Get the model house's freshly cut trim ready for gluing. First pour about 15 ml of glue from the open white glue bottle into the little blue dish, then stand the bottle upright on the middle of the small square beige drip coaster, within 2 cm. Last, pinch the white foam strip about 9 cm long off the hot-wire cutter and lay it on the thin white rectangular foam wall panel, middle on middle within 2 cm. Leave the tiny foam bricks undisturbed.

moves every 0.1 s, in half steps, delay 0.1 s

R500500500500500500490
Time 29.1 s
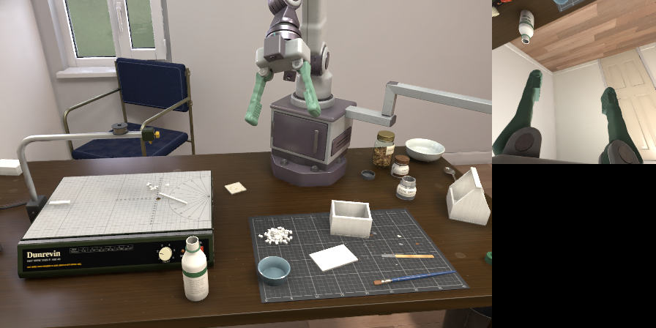C529 R515560399496575434587470460100

R498502501501502497500
R496506500501506493500
R491512500501512488500
R487518501501520482500
R484524503503524477500
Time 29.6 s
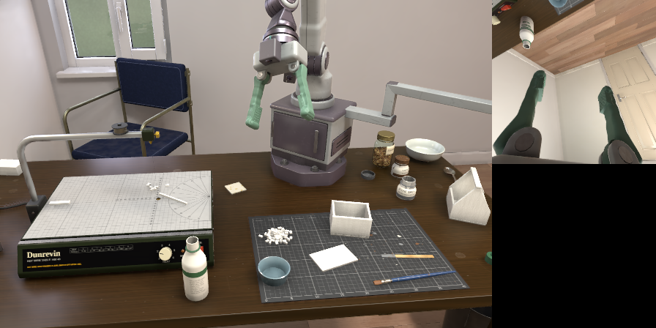C529 R513563399497577436578462450090

R481526502502526475500
R479526503502526475500
R482526504502526475500
R481526502502528475500
R481524502502528475500
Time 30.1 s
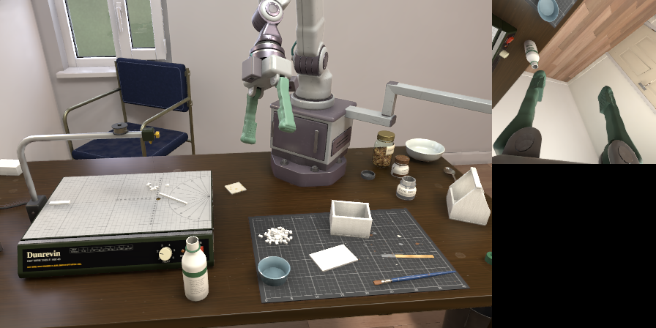C529 R508570400499579438552447432090

R479524503502526475500
R481524502502528475500
R482524504503528477500
R482524504503528477500
R481524502503528477500
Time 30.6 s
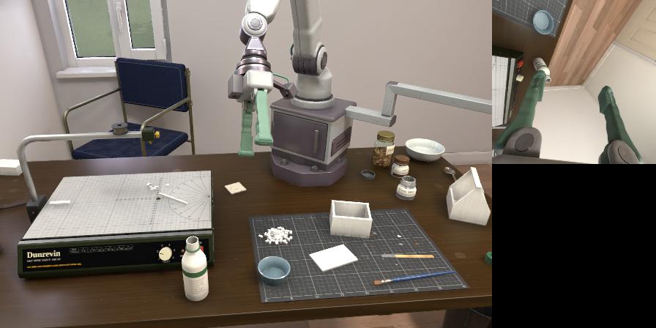C529 R503577400502580440519441422090

R481522502500528476500
R481522502500528476500
R482524504501528478500
R479524503501528478500
R479524503501528478500
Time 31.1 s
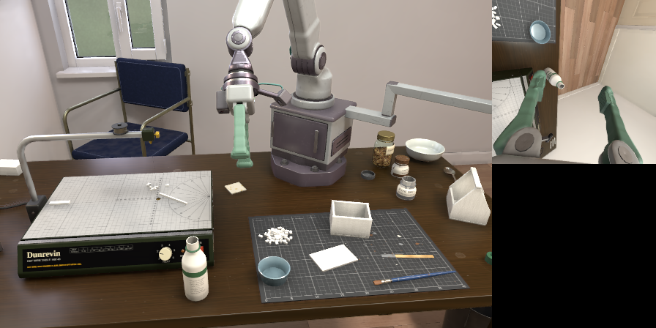C529 R498583401503580440487441420090

R479522503501528478500
R482522504501528478500
R482522504501530478500
R479522503501530478500
R479522503500530476500
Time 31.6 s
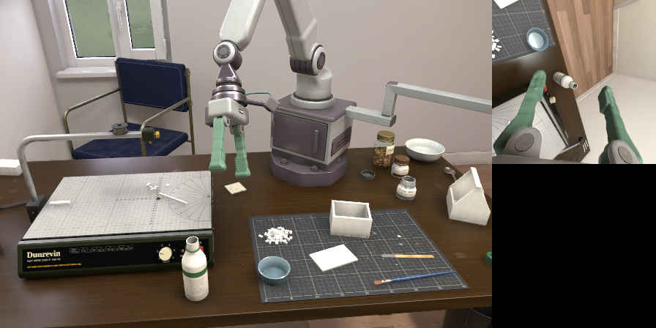C529 R492589402504580440454449428090

R481522502499530478500
R479524503499530478500
R479524503501528478500
R479524503501528478500
R480522504499530478500
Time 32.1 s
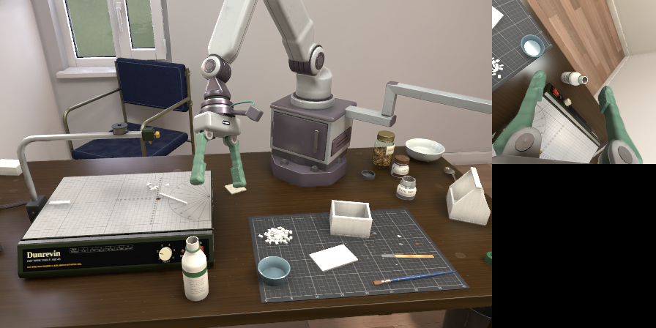C529 R486596402504579439424463447090

R480522504499530478500
R482524504499530478500
R479524503499530478500
R477524503499530478500
R480524504499530478500
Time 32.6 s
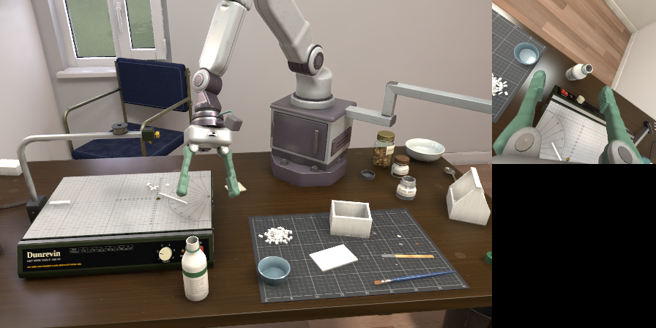C529 R481603403503578438406481472090

R481526506500530480500
R478530501500528480500
R480536494500528480500
R483548481499524483500
R488558468500516489500
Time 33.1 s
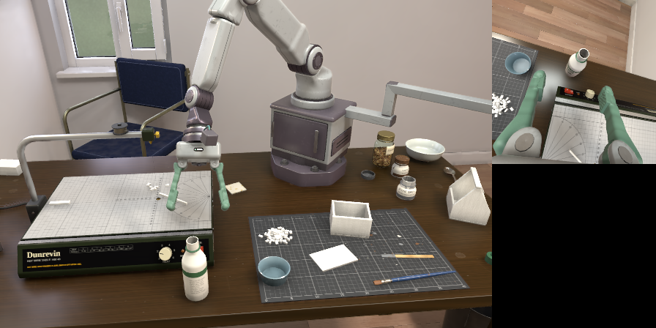C529 R476613401501578437400499496090

R495556465499508494500
R500542471
R501524482
hold
hold
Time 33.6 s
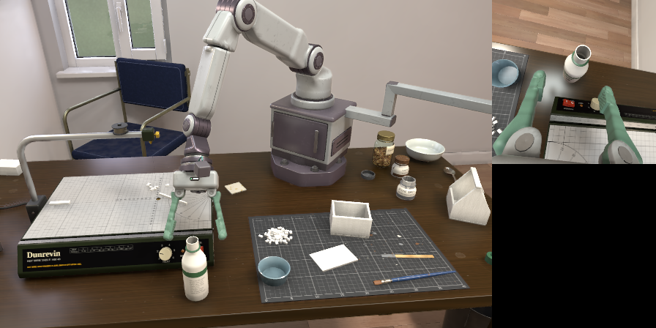C529 R476621396502578437400500498090

R499502498500500500484
R500510489
R502520479
R503532468
R502540460
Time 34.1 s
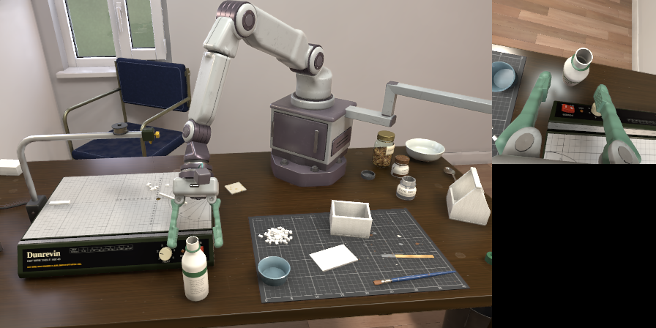C529 R476626391502578437400501498074

R503536462
R501528469
R500522476
R500516480
R499508487
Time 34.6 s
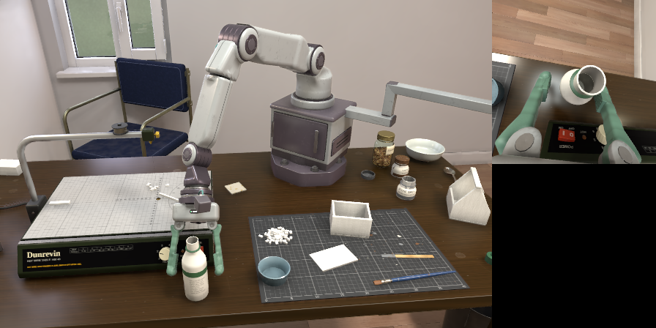C529 R476633383502578437400500498074

hold
hold
R500500500500502500463
hold
hold
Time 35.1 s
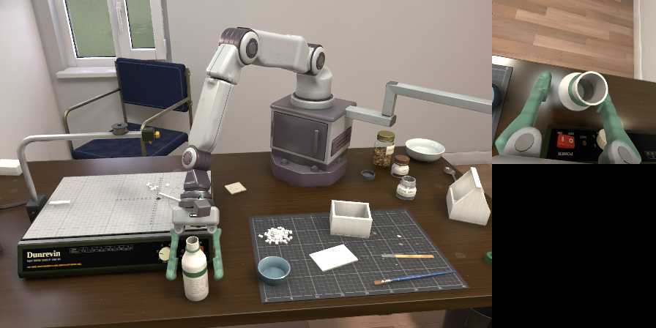C529 R476634383501578437400500499061

hold
hold
hold
R500500500500500500492
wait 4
R500484500
R500466500
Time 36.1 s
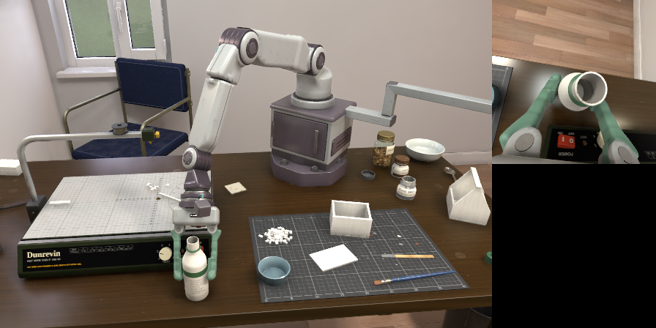C529 R476632383501578437400500499043

R507446501501502497500
R518436501500504491500
R534446502503510483500
R546464506506514478500
R556476508506516473500
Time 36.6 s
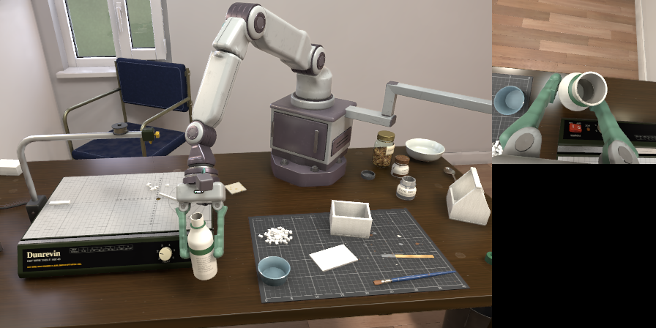C529 R485618384506579439401514508043

R561480510507518471500
R562484512509520470500
R563486514511520471500
R563492514511520471500
R564498515511520471500
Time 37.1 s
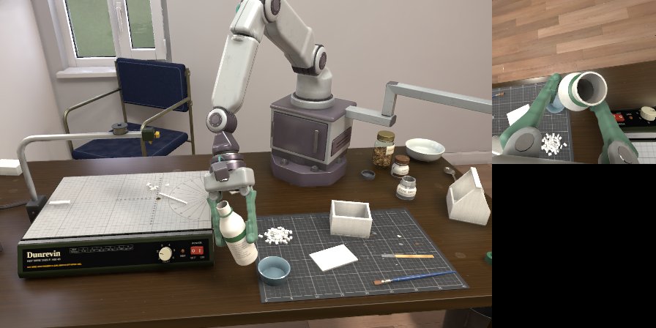C529 R500615387516581444410535526043

R563504514511520471500
R563508514514520472500
R563514514515520474500
R563518514515520476500
R563522514517522475500
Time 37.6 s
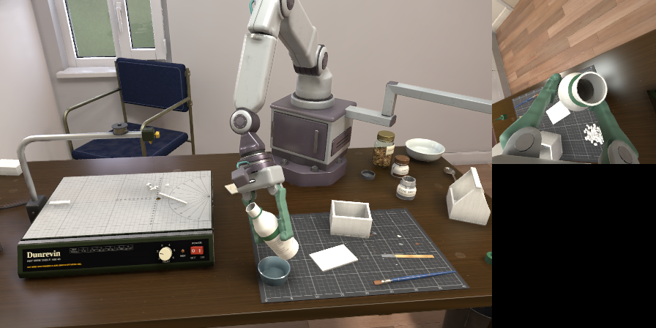C529 R517617391526583451429551548043

R559524515517520475500
R557526514516520473500
R552526514516518471500
R540528511512510468500
R528528505506504464500
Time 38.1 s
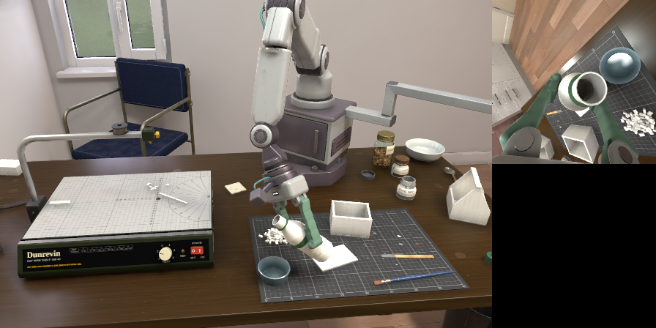C529 R532625395543580458455559567043

R516524502503502463500
R510518502502502464500
R509514500502500464500
R506512499502500464500
R504510500502500466500
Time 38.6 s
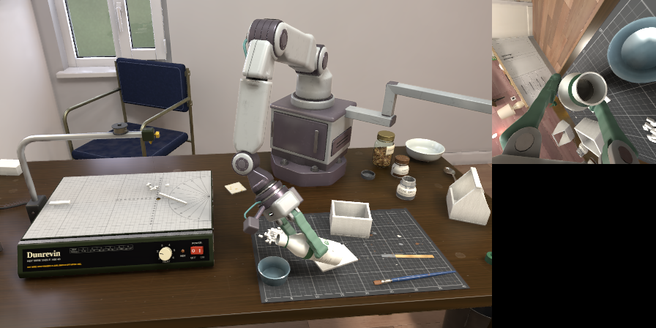C529 R535630395565564460476568569043

R505508502501500469500
R501506502500500476500
R499504503502500484500
R501500502
hold
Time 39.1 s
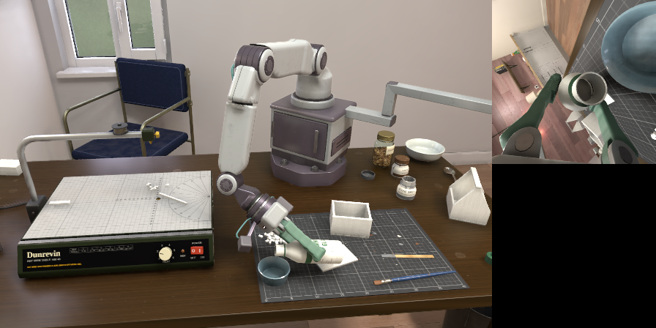C529 R536631396576551461489570570043

hold
hold
R500498500500500496500
R500498500500500491500
R498496501500500489500
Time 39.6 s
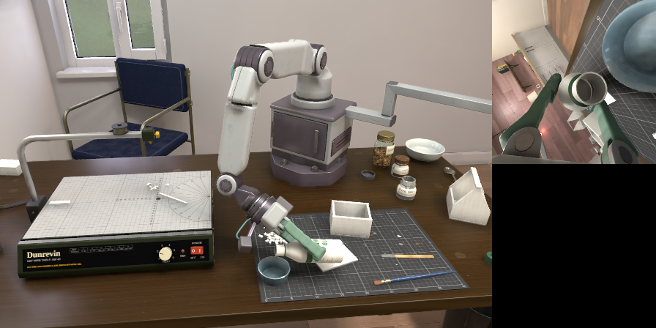C529 R536631396578549461491570570043

R500494500500500489500
R500494500501500488500
R500494500501500488500
hold
hold
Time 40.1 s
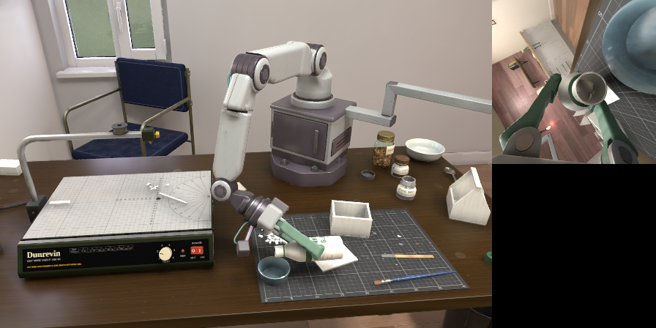C529 R536630396582542461498571571043

hold
R498496501499500498500
R498494501499500494500
R499496498501500493500
R500496500501500493500
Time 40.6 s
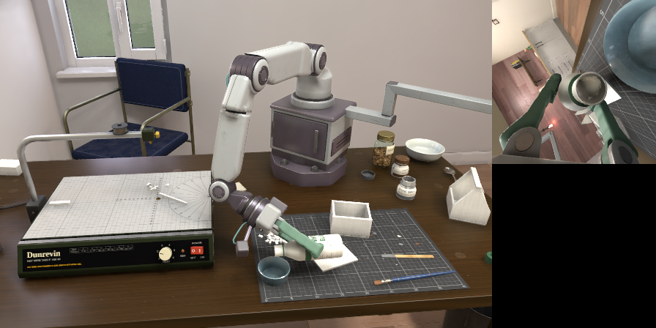C529 R536629396583539461500570571043

hold
hold
hold
R500498500499498498500
R499496498500498496500
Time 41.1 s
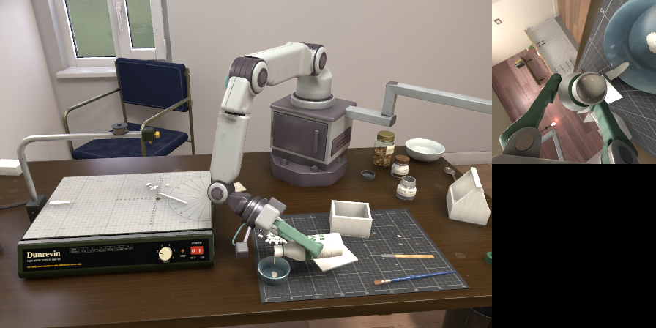C529 R535628396585537462501570571043

R499496498500500496500
R500498500500502496500
hold
R500498500
hold
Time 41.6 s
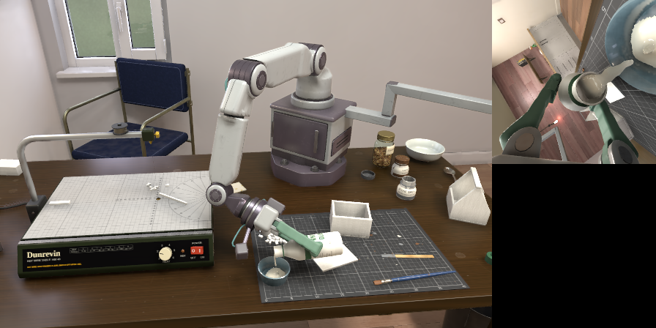C529 R535628396585535461504570571043

hold
hold
hold
hold
hold
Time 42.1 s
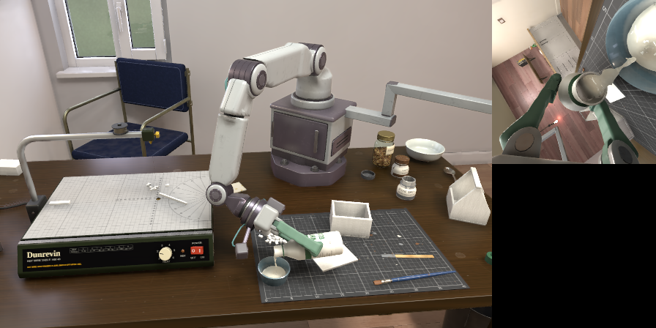C529 R535628396585535461504570571043

hold
hold
hold
hold
R500504500500500504500
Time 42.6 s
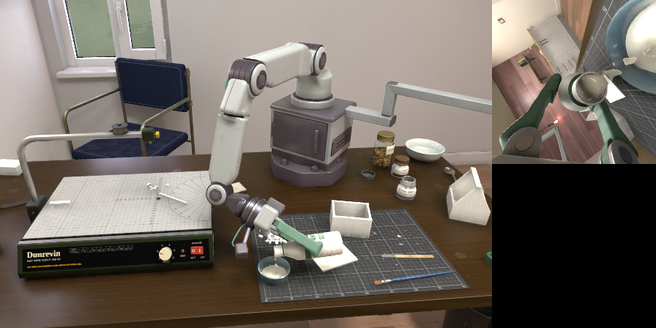C529 R535628396585535461504570571043

R502508499499500512500
R501510497499500522500
R501512497499500531500
R500510500498500536500
R498504501497500538500
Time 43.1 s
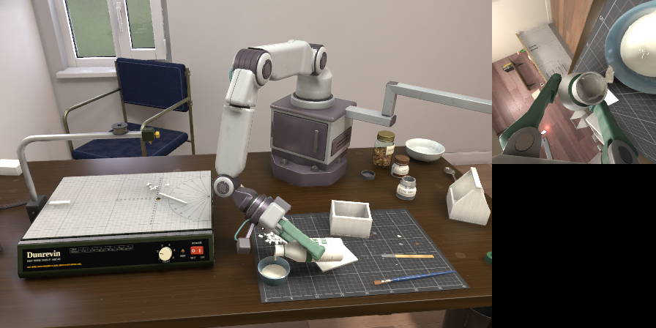C529 R536630395576552460488570570043

R496496500497500538500
R496490500497500538500
R493486499499500538500
R491482500499498538500
R487478501497498538500
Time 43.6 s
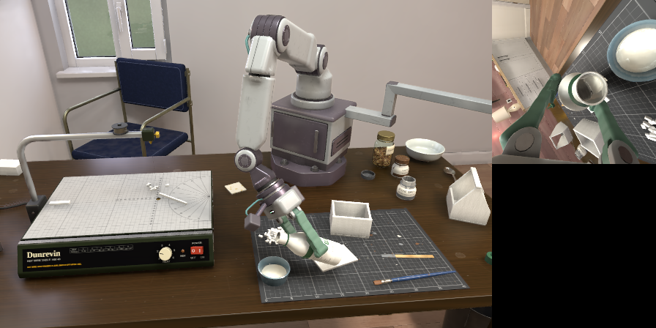C529 R534628395553575459463563568043

R485476505497498537500
R477478517497490532500
R468482532495480528500
R463488545492472521500
R464492551490468517500
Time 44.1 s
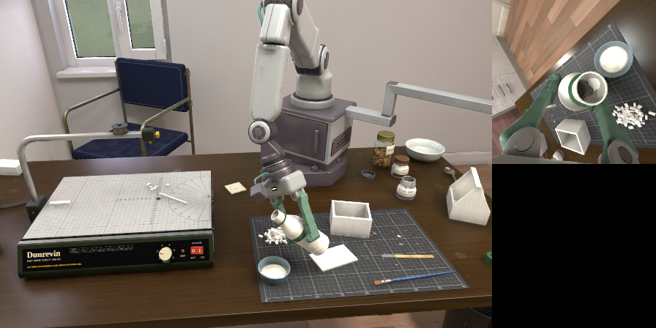C529 R527622402535585460438553558043

R467494554491466515500
R470496555493464514500
R472494554492464512500
R474494555491466510500
R477494556490466511500
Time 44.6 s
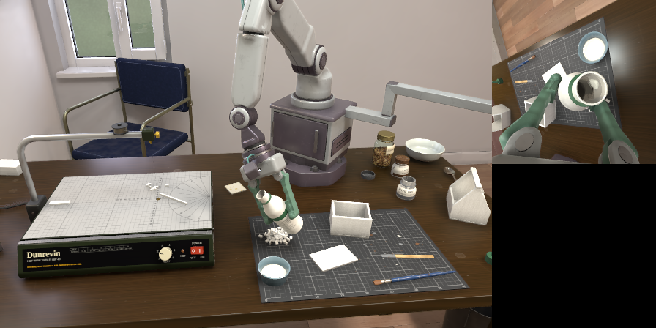C529 R518621416537586464417548529043

R479494555490464511500
R479494555489464509500
R479494555489464509500
R480494553489466509500
R481496550488466508500
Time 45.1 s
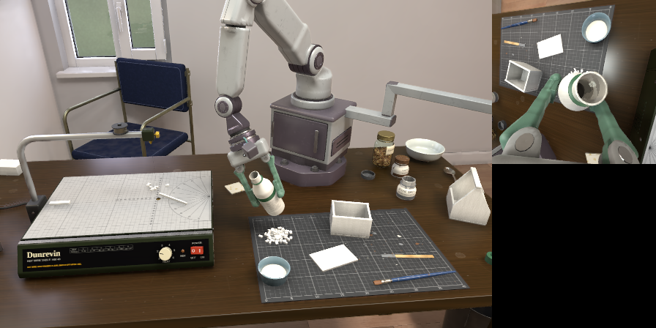C529 R512619431540585467409541494043

R481498550488464508500
R481498550488464508500
R480498553485466506500
R480500553485466506500
R479500551485466506500
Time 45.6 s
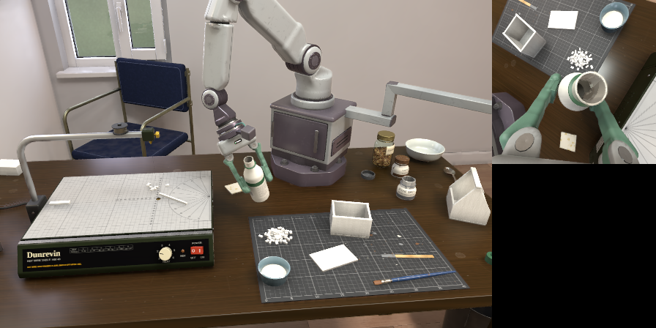C529 R506618445545584469414532460043

R477500552485466505500
R478502554485466505500
R479504555485466505500
R477504556485466505500
R478504558485466505500
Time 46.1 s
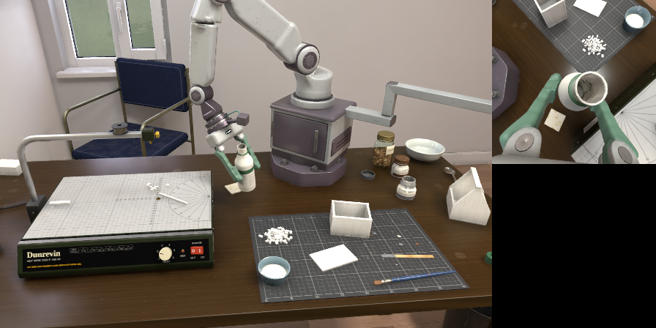C529 R500619460552581472431520430043

R479506562485466505500
R483506565485466505500
R485506564484466503500
R487508560484470503500
R492520552487476501500
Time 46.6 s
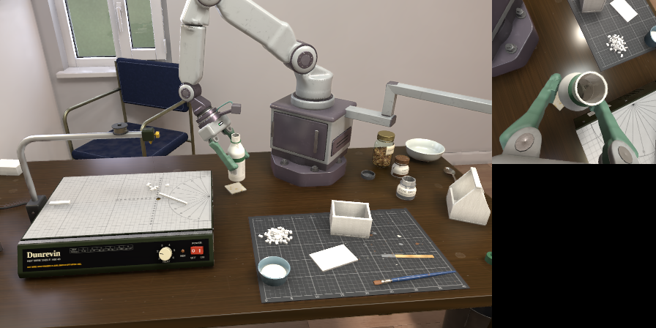C529 R495621477557578475456504410043

R495534537492482501500
R496546519496490502500
R499548507
R501538502
R500524500
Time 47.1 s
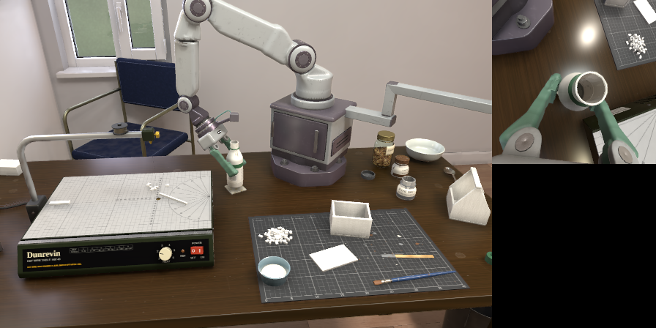C529 R494631483559578477464500407043

R499512498
hold
hold
hold
hold
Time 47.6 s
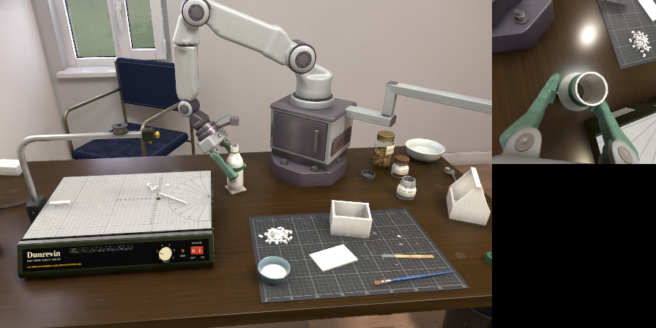C529 R494632483559577477464500407043

hold
hold
hold
hold
R500500500500500500500
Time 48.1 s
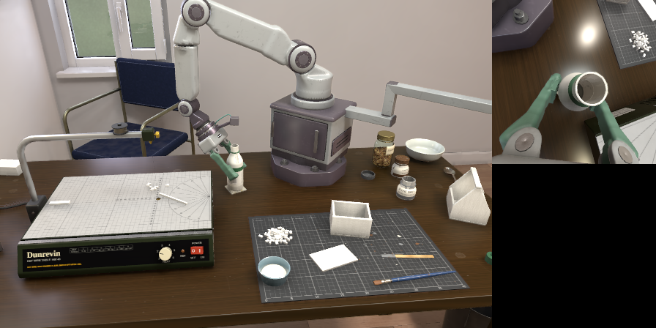C529 R494632483559577477464500407043

hold
hold
hold
R500500500500500500537
hold
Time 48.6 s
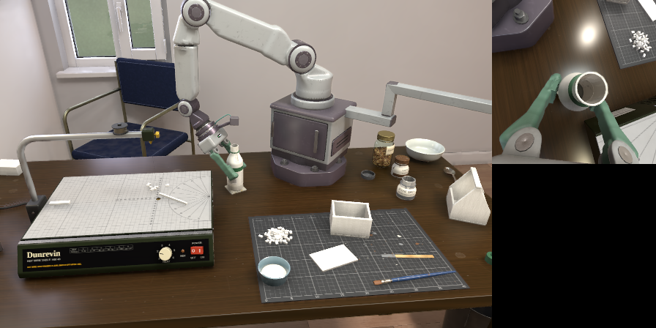C529 R494632483559577477464500407045

hold
hold
hold
hold
R487492501498500501500
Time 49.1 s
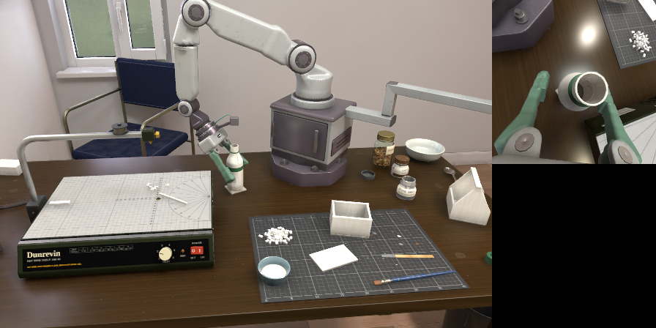C529 R494632483559577477464500407080

R470482502
R451464508496500502500
R441450515
R440442518498502501500
R447442513497502503460
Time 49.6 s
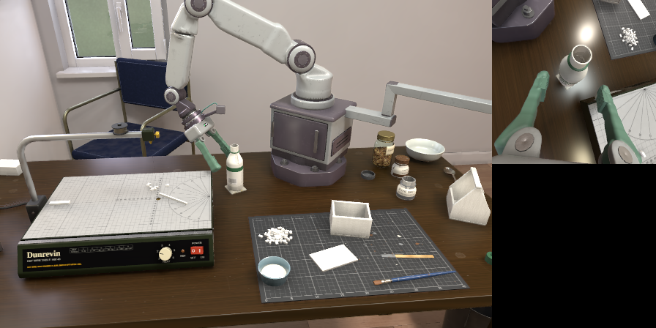C529 R480620486558578475463497407080

R462454488494504511460
R479470461490506517460
R490484439489510525460
R498492426488512532476
R506494434493514534500
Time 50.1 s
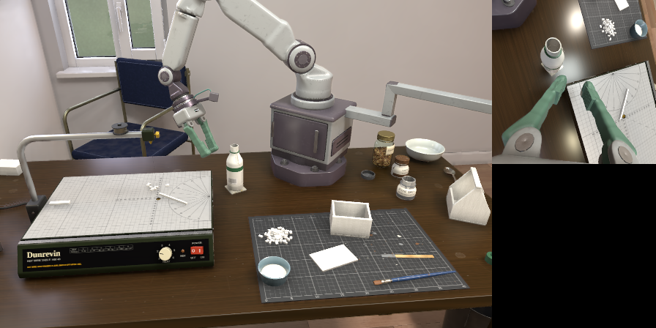C529 R476614472537585464458480411019

R508496448498516534500
R502500464504514533500
R493502479510512533500
R484502488516512532500
R476502491518510531500
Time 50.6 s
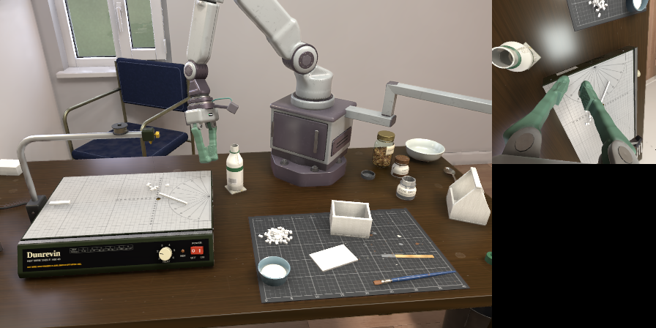C529 R475614465507594467455474414019

R469500494520508530500
R463500495522508530500
R458498490522508530500
R456494485521506528500
R460492478519506524500
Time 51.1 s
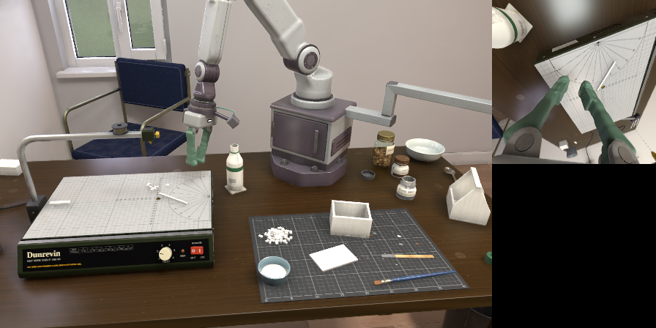C529 R465614462478597487456479413019

R464492474517506519500
R468490473517506514500
R472488458520506515500
R477486434523508518500
R494492422525510513500
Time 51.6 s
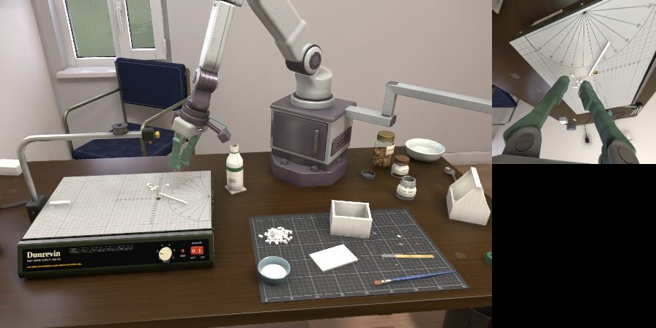C529 R457611451462592507454488412019

R514506428521508504500
R519528448516506497500
R508548474509504496500
R496552495503502497500
R491544504
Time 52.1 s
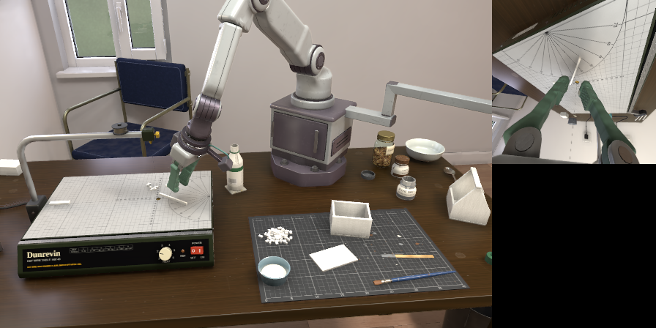C529 R459621440464591522449500414019

R492528506500500500500
hold
hold
hold
hold
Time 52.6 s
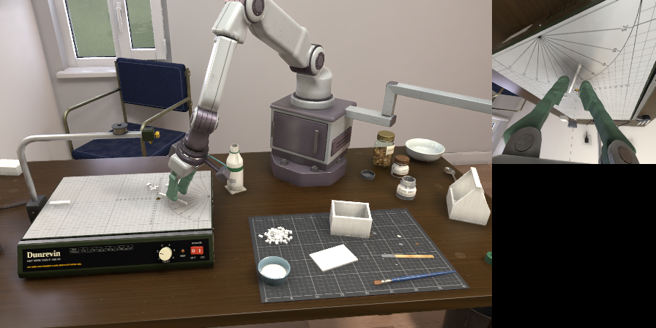C529 R458623441463591522449500414019

R498502501
R495506502
R493510505
R495510504
R495508504
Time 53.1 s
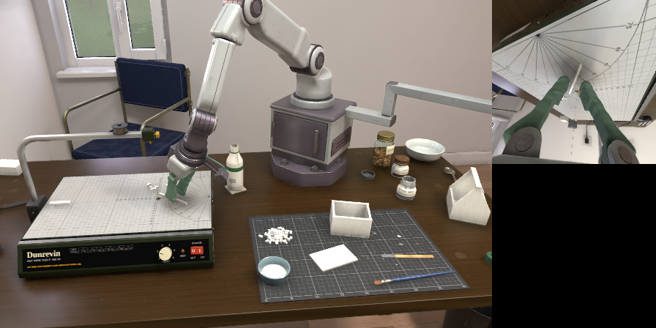C529 R457625442464591522449500414019

R496508502
R498510501
R500512500
R500512500
R500500500
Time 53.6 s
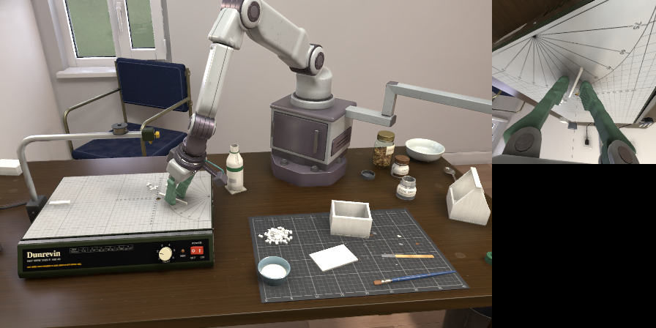C529 R457627442463590522449500414019

hold
hold
hold
hold
hold
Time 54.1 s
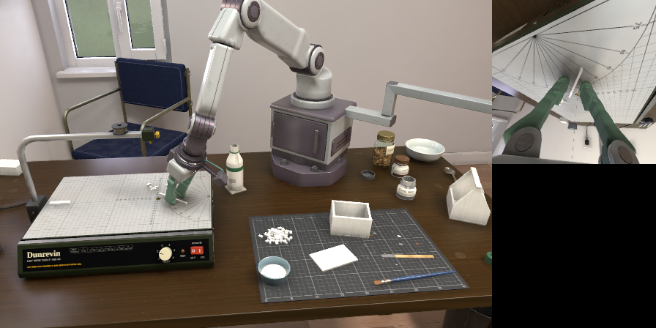C529 R457627442464591522449500414019

R500504500
R500506500500500500481
hold
hold
hold
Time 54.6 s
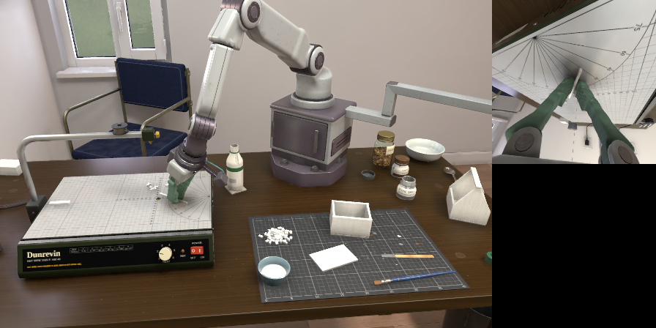C529 R457627442464591522449500414002

hold
hold
R503488497
R509474491
R532466479500498500500
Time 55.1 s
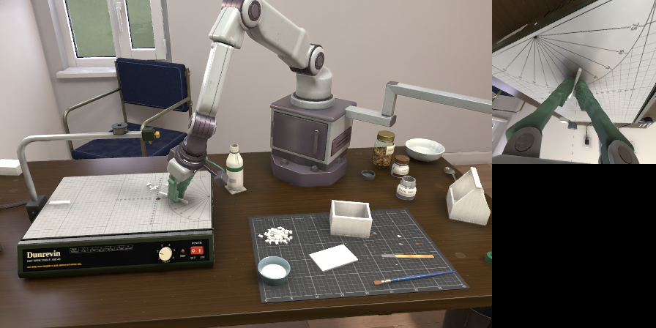C529 R459624441463591521449500414002

R557466466500496500500
R579476456500490500500
R592488451500482500500
R599496452500476500500
R602502459500474500500
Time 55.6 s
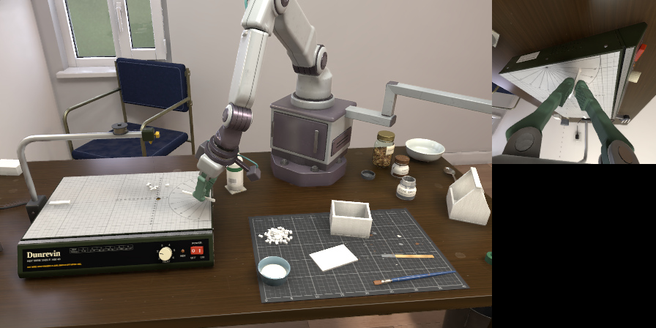C529 R479619430460590517461500408002

R606506462500472500500
R606506464499472498500
R606510464499472498500
R605514465501472497500
R603518465501472497500
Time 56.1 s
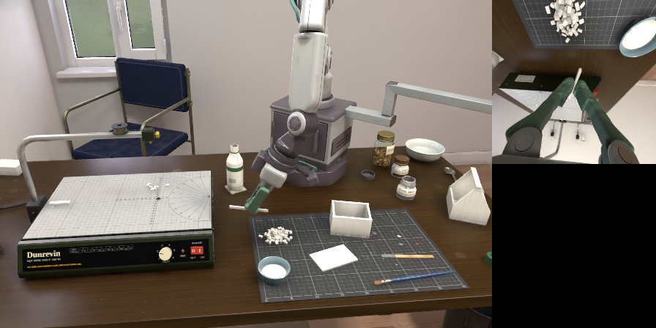C529 R508621420457590506487500401002

R605520465499472498500
R605522465499474498500
R604526467501474497500
R602530472501474497500
R595532478499476498500
